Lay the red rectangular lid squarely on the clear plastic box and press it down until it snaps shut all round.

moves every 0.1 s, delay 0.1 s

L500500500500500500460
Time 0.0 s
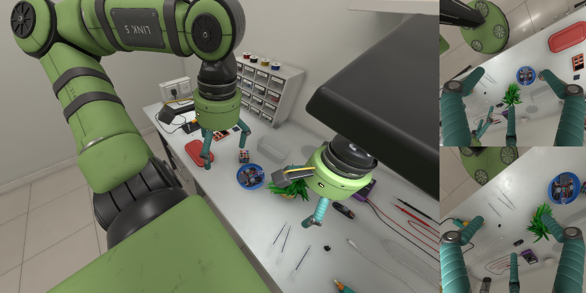C547 R549584286500600500438500578102e596539236 L498565309500600500438500578102e431514327

L500502503501496501460
L499506508503490503460
L498510514504484505461
L496514519505481506500
L494518524505479506500
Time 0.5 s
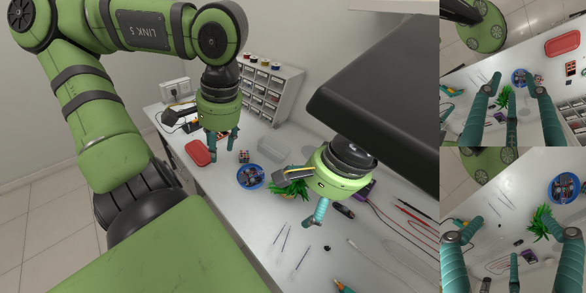C547 R549584286500600500438500578102e596539236 L498567312496600503429495570042e432513326

L490523529505479507500
L485529535504480507500
L481535540504482506500
L477540543504486505500e486537513
L474542543504490504500e481543510
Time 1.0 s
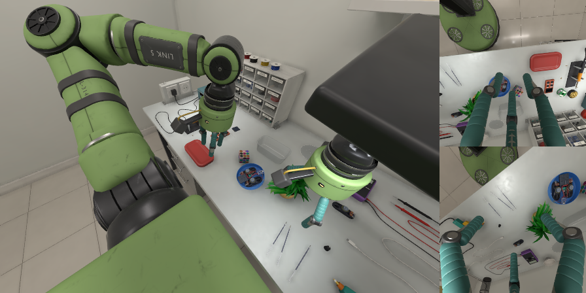C547 R549584286500600500438500578102e596539236 L492579326485599506413484546041e432517329

L474542540503494502500e479531500
L474541537503497500500e480511489
L474540536503499498500e481495482
L472540537503500496500e483489479
L471542537504501494500e485489480
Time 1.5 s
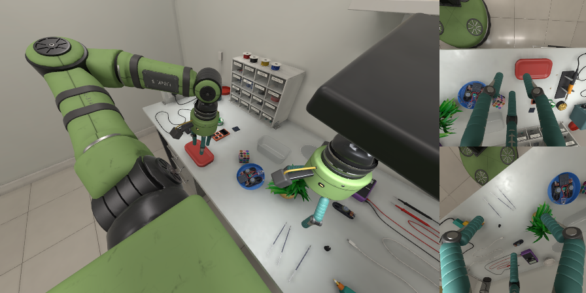C547 R549584286500600500438500578102e596539236 L481597343483598508410482539041e424527328

L470544538504502492500
L471546537505503489500
L472546535505503485500
L474543531506501483500
L478538526507499481500
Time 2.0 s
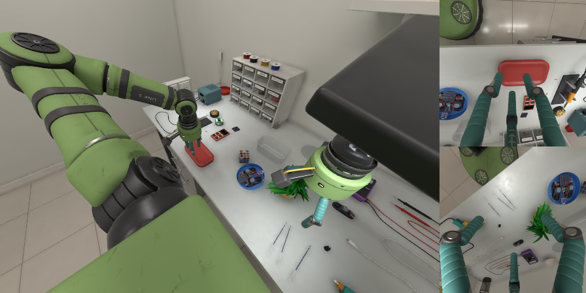C547 R549584286500600500438500578102e596539236 L469616358498599513409493540041e418524321

L483532520507498483500
L487527515505499488500
L491522510
L495518505
L498512502
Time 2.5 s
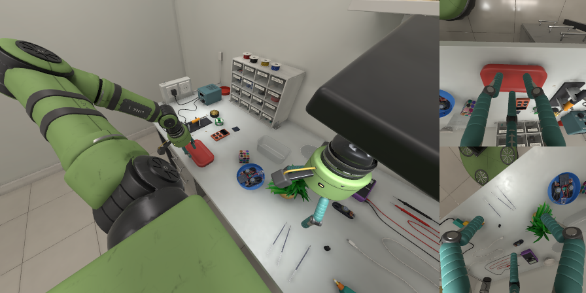C547 R549584286500600500438500578102e596539236 L463629365516597520408508539041e415526319

L499508500
hold
hold
hold
L500507501501499500500
L500514502
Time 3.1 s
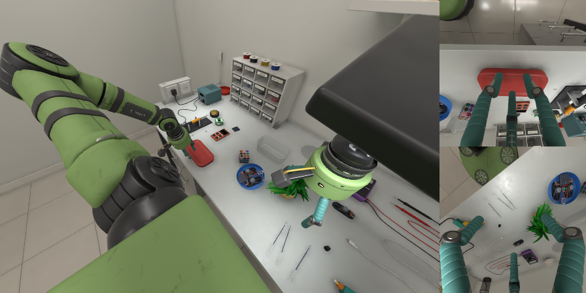C547 R549584286500600500438500578102e596539236 L462632365516597520408507539041e415528320

L500519502
L500519502
L500515502
L500511501
hold
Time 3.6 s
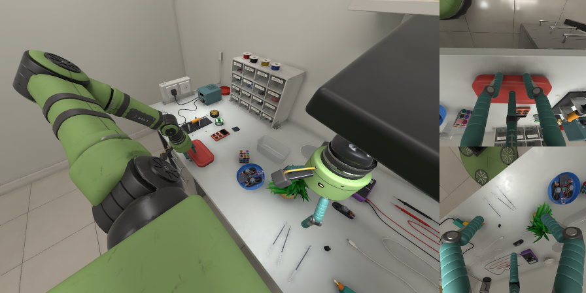C547 R549584286500600500438500578102e596539236 L462638366516596521408507538041e417532323

hold
hold
L500500500500500500460
L500500500500500500460
L500500500500500500461
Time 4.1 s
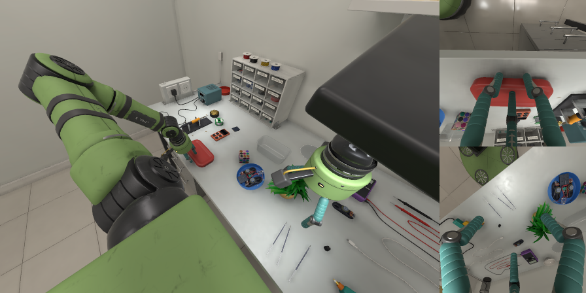C547 R549584286500600500438500578102e596539236 L462639366516596521408507538039e417533324

hold
hold
L500499501
L500495501
L500488500
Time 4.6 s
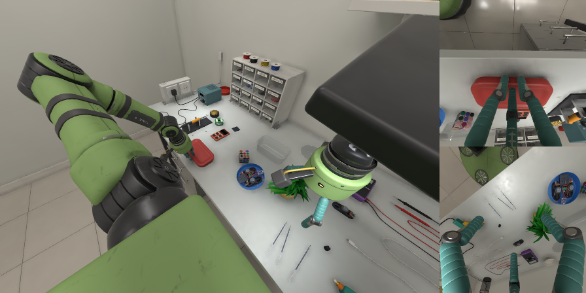C547 R549584286500600500438500578102e596539236 L462639366516596521408507538019e417532324

L500481500
L500477499
L500476500
L500483500
hold
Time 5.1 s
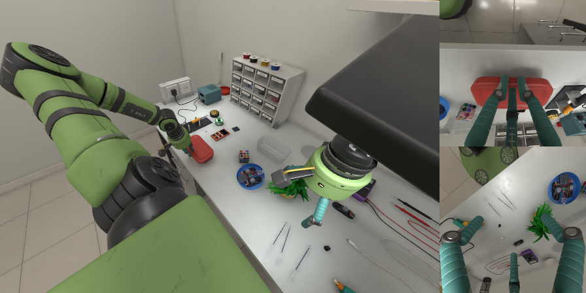C547 R549584286500600500438500578102e596539236 L462631366516596521408507538019e416528321

hold
hold
L506489500500500499500
L514479500501499498500
L526469500501499497500e498495494
L536467499501499497500e498501498
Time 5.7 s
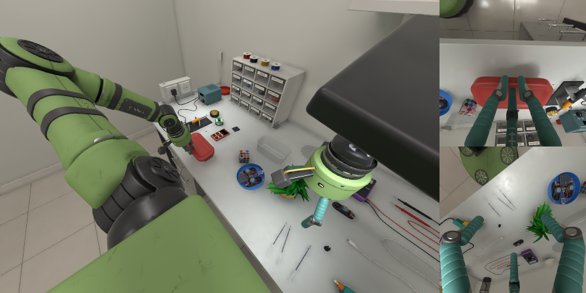C547 R549584286500600500438500578102e596539236 L464627366517596521408508538019e415525319

L549469498501499496500
L557473498502498496500
L563479499502498496500
L566484499502498496500
L568489499502499496500
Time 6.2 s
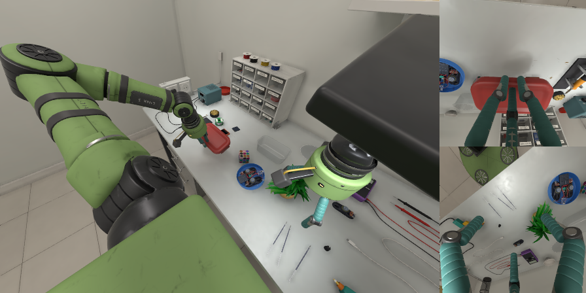C547 R549584286500600500438500578102e596539236 L484614366521595524407511536019e417529323

L569492499502499496500
L569495498502499496500
L569498498502498496500
L569500498502498495500
L569502498502498496500
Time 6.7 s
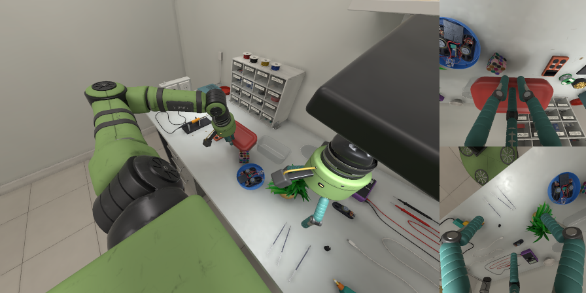C547 R549584286500600500438500578102e596539236 L513611365525593526407515535019e430554339

L569504498503498496500e565552516
L567506497503499496500e565541510
L562507497503499496500
L554508497502499496500
L544508498502499497500
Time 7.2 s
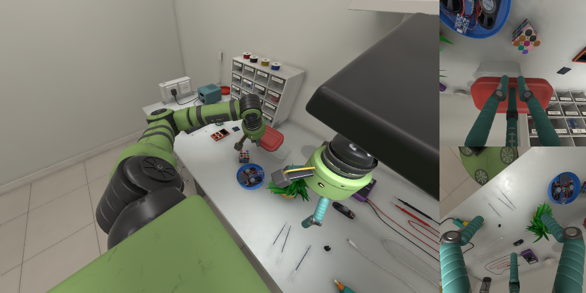C547 R549584286500600500438500578102e596539236 L541613365530591530407519533019e456576345

L533508498
L520507499501500498500
L509507499
L502506500
L500505500
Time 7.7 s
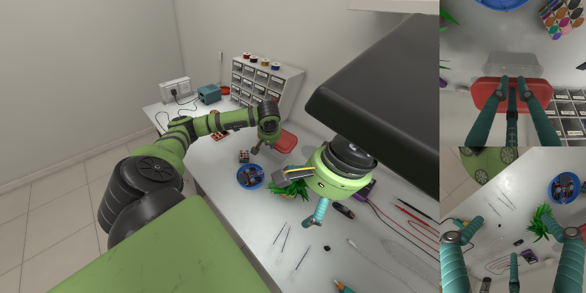C547 R549584286500600500438500578102e596539236 L554616364532589532408522532019e468581345

L500504500
hold
hold
hold
hold
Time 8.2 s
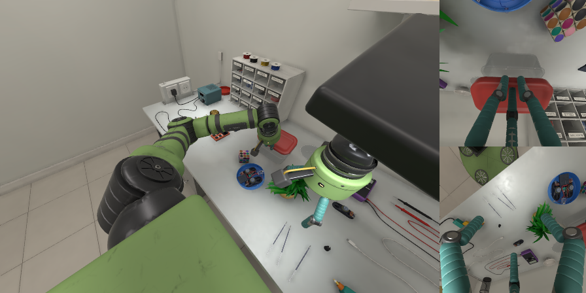C547 R549584286500600500438500578102e596539236 L555618364532589532408522532019e468582345

L499505500496500504500
L498509500493500508500
L498513500492500509500
L499515500494500508500
L499514500
L499512500498500502500
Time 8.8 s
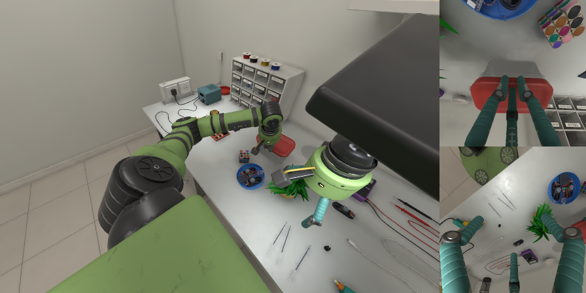C547 R549584286500600500438500578102e596539236 L554622364524594525406516530019e472582345

L500509500
L500508500
L501505501
L502503502
L503501503
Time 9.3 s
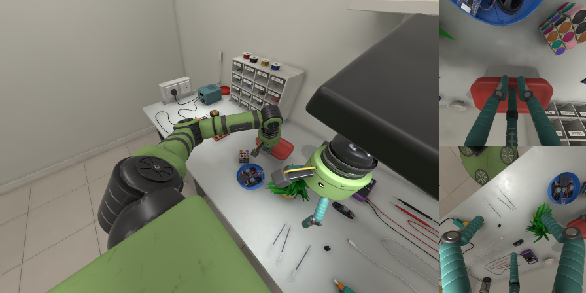C547 R549584286500600500438500578102e596539236 L554626364523595523406515530019e473583344

L503500503
L503500503498500503500
L502500502495500506500
L503500503492500509500
L503500502491500510500
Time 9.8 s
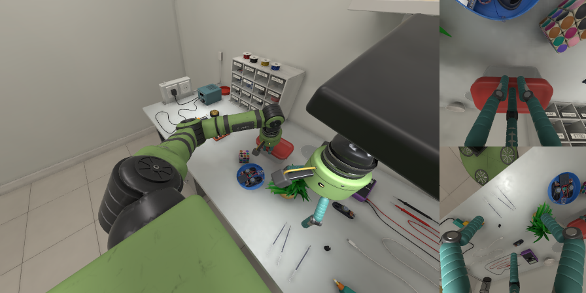C547 R549584286500600500438500578102e596539236 L555626365520596521406513530019e476583344

L503500503491500510500
L503501502491500510500
L503501502491500510500
L502501502492500509500
L502502501495500506500
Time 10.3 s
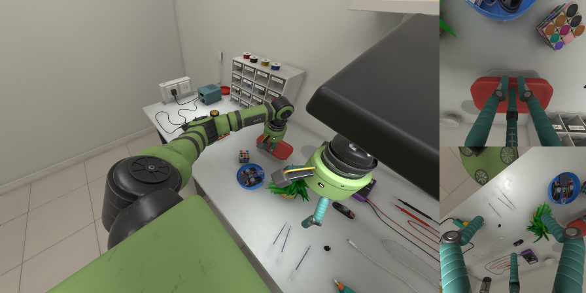C547 R549584286500600500438500578102e596539236 L556626366505600507404503529019e487580344

L501501501
hold
hold
hold
L499502500499500501525
hold
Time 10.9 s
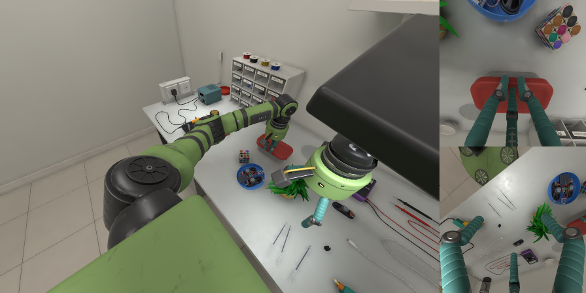C547 R549584286500600500438500578102e596539236 L557626367501600503404500529019e491579343

hold
L500502500500500500500
hold
hold
L500498500
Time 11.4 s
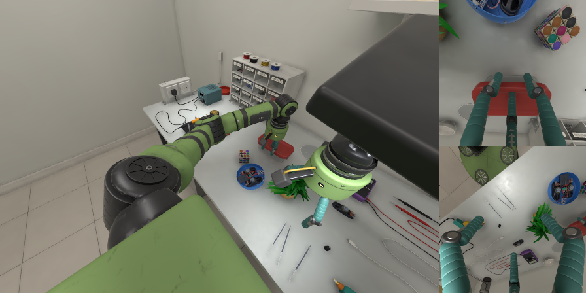C547 R549584286500600500438500578102e596539236 L557626367500600502404500529044e491579343

L499492499499500501500
L500487500500500500500
L503484503501500499500
L508486508504500496500
L516491514507500492500
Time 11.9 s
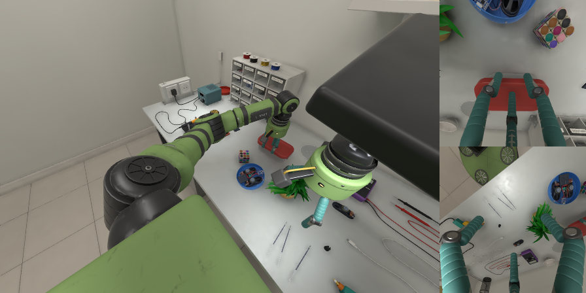C547 R549584286500600500438500578102e596539236 L557622367501600502404500529044e491577343

L521499519509501489500
L523505522510501487500
L520511520509500489500
L515514514507500492500
L509515508504500495500
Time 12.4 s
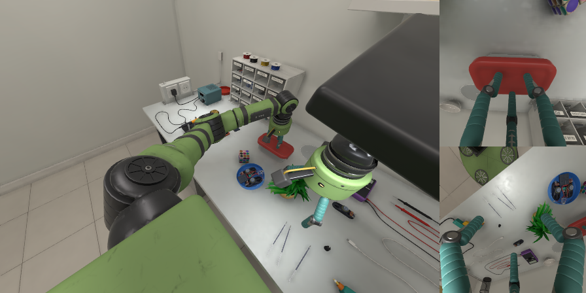C547 R549584286500600500438500578102e596539236 L565623375515598514405510530044e491577343

L504514503
L501513501
L500516500
L500518500
L500520501e500510496
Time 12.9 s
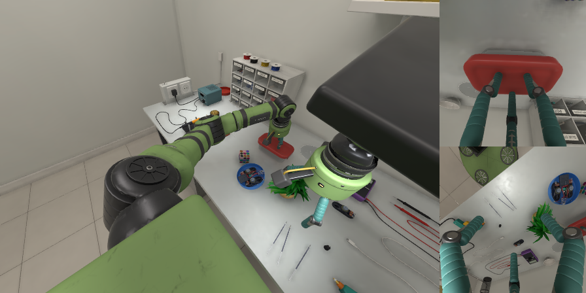C546 R549584287500600501438500578102e597539237 L567625377519597518406513530044e492579344

L500520501
hold
hold
hold
L500509500
L499498498500500500540
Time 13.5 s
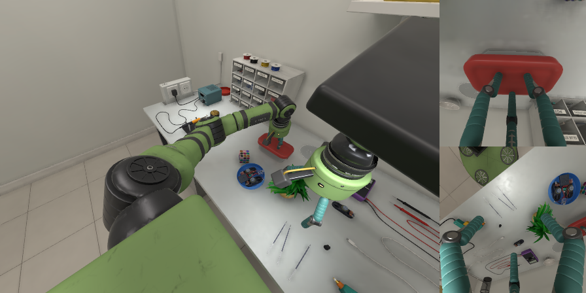C546 R549584287500600501438500578102e597539237 L567626377519597518406513530044e492580344

L496483493500500500540
L492468485500500500540
L485455474500500499540
L480454464
L476462459
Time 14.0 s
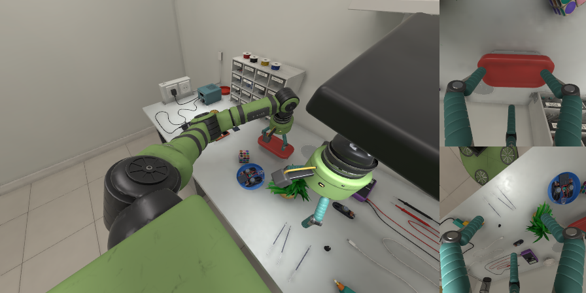C547 R549584286500600500438500578102e596539236 L564615370519597518406513530100e488577344

L476470458
L477479460e481491506
L480485465e484488506
L486491476e489490504
L493496488499500501500e495494502
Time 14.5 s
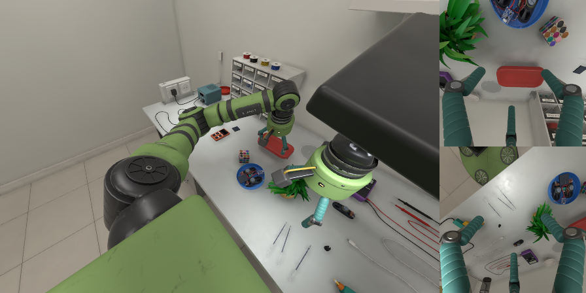C547 R549584286500600500438500578102e596539236 L555604354520596518406513530100e479574347

hold
hold
hold
hold
hold
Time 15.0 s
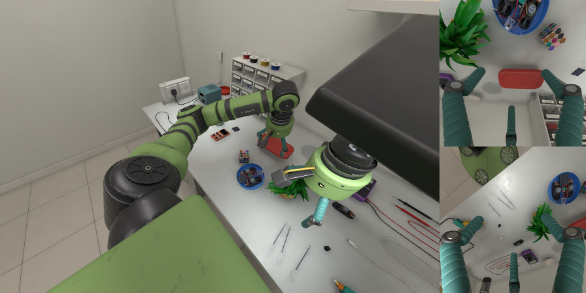C547 R549584286500600500438500578102e596539236 L554604352519597517406513530100e477573347

hold
hold
L500500500
hold
hold
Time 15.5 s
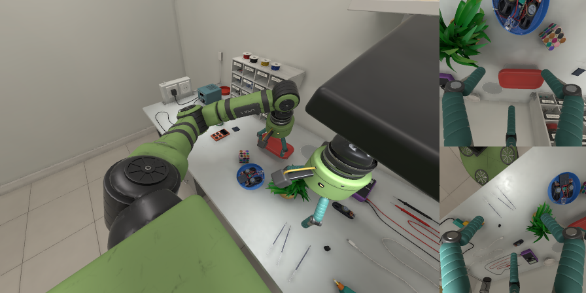C547 R549584286500600500438500578102e596539236 L554604352519597517406513530100e477573348

done
